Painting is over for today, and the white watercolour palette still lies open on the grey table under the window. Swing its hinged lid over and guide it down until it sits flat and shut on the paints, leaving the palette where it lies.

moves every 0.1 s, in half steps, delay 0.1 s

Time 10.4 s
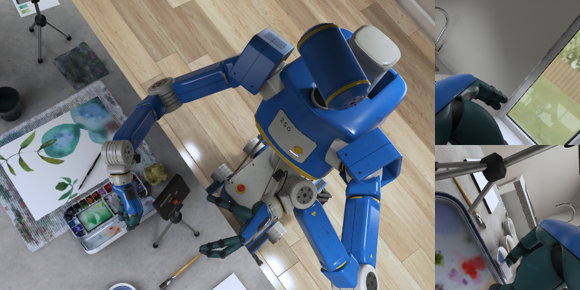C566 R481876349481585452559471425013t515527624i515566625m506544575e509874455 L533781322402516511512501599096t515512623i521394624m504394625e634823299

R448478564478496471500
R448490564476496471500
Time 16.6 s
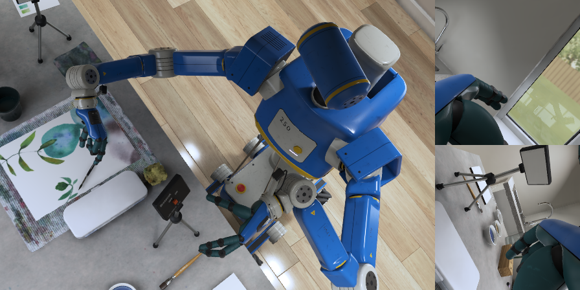C566 R454862393475583450559472425043t515506625i515587625m506543574e505865478 L533781323402516511512501599096t515512623i521394624m504394625e633823299

hold
hold
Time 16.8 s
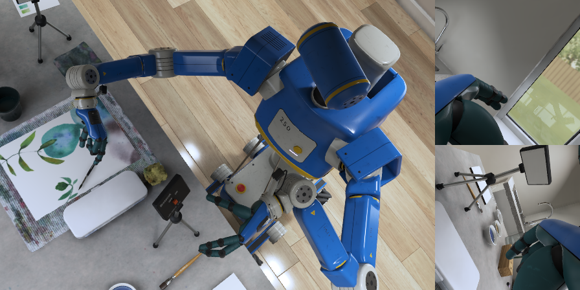C566 R454862393475583450559472425043t515506625i515587625m506543574e505865478 L533781323402516511512501599096t515512623i521394624m504394625e633823299

hold
hold
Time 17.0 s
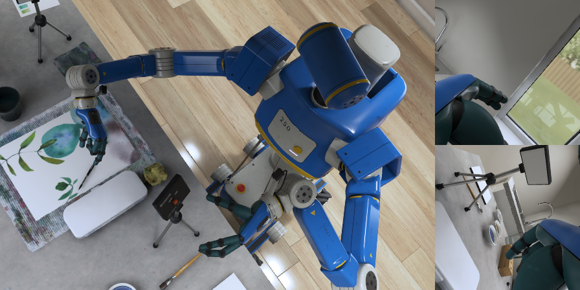C566 R454862393475583450559472425043t515506625i515587625m506543574e505865478 L533781323402516511512501599096t515512623i521394624m504394625e633823299

done
